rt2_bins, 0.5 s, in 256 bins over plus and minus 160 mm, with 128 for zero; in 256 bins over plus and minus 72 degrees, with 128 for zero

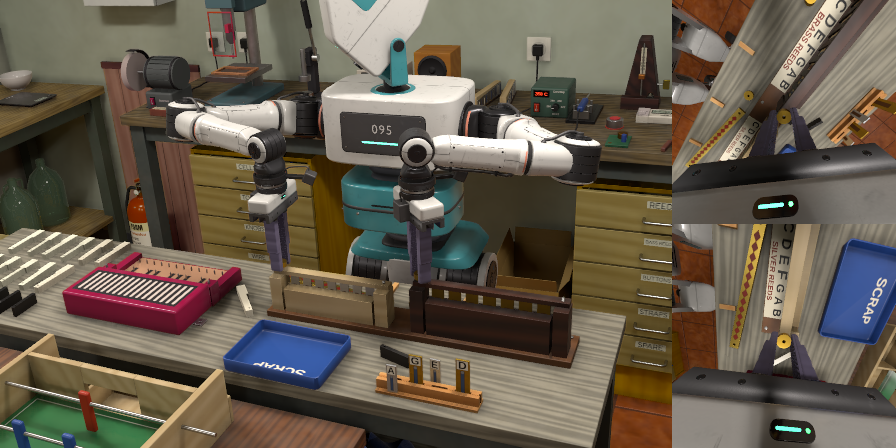R 424 -132 117, 0 0 -100, 100 2 0, 24. L 422 182 137, 0 0 -100, 71 70 0, 25. Base. Camera 1779 690 906, -81 -41 -41, -42 91 -8

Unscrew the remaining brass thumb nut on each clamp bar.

0 128 128 128 128 128 233 255 128 128 128 128 128 232 255 128 128 128
